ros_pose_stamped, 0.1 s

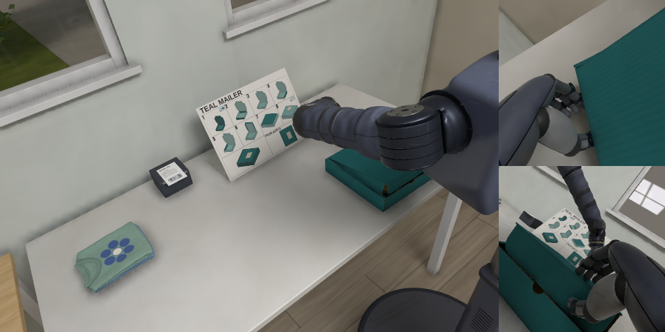R 303 -110 101, 54 45 -71, 55 45 70, 35, tips 15 21 124, 22 71 126, 4 71 125, -12 72 121, -27 74 110. L 565 -53 45, -17 -3 -99, -24 97 2, 34, tips 15 -22 124, 21 -71 125, 4 -71 125, -12 -72 122, -27 -74 109. Base. Camera -322 664 902, 74 -24 -63, -41 -90 -14
right_pose: {position: {x: 0.3030, y: -0.1096, z: 0.1013}, orientation: {x: 0.393, y: 0.837, z: 0.345, w: 0.159}}
right_gripper: {position: 0.0354}
right_thumb: {thumb_x: 0.0146, thumb_y: 0.0208, thumb_z: 0.1243}
right_index: {index_x: 0.0216, index_y: 0.0712, index_z: 0.1255}
right_middle: {middle_x: 0.0041, middle_y: 0.0713, middle_z: 0.1252}
right_ring: {ring_x: -0.0123, ring_y: 0.0720, ring_z: 0.1215}
right_little: {little_x: -0.0271, little_y: 0.0738, little_z: 0.1096}
left_pose: {position: {x: 0.5648, y: -0.0526, z: 0.0448}, orientation: {x: 0.123, y: -0.989, z: 0.002, w: 0.087}}
left_gripper: {position: 0.0340}
left_thumb: {thumb_x: 0.0148, thumb_y: -0.0223, thumb_z: 0.1242}
left_index: {index_x: 0.0207, index_y: -0.0712, index_z: 0.1254}
left_middle: {middle_x: 0.0039, middle_y: -0.0714, middle_z: 0.1255}
left_ring: {ring_x: -0.0125, ring_y: -0.0721, ring_z: 0.1219}
left_little: {little_x: -0.0273, little_y: -0.0740, little_z: 0.1089}
base: {forward: 0.0000, left: 0.0000, turn_left: 0.000}

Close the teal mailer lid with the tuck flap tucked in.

right_pose: {position: {x: 0.3037, y: -0.1093, z: 0.0957}, orientation: {x: 0.393, y: 0.839, z: 0.341, w: 0.160}}
right_gripper: {position: 0.0322}
right_thumb: {thumb_x: 0.0128, thumb_y: 0.0234, thumb_z: 0.1241}
right_index: {index_x: 0.0214, index_y: 0.0698, index_z: 0.1255}
right_middle: {middle_x: 0.0042, middle_y: 0.0708, middle_z: 0.1251}
right_ring: {ring_x: -0.0123, ring_y: 0.0718, ring_z: 0.1215}
left_pose: {position: {x: 0.5646, y: -0.0528, z: 0.0445}, orientation: {x: 0.123, y: -0.989, z: 0.002, w: 0.087}}
left_gripper: {position: 0.0343}
left_thumb: {thumb_x: 0.0165, thumb_y: -0.0222, thumb_z: 0.1243}
left_index: {index_x: 0.0205, index_y: -0.0716, index_z: 0.1255}
left_middle: {middle_x: 0.0039, middle_y: -0.0710, middle_z: 0.1254}
left_ring: {ring_x: -0.0123, ring_y: -0.0716, ring_z: 0.1220}
left_little: {little_x: -0.0271, little_y: -0.0736, little_z: 0.1087}
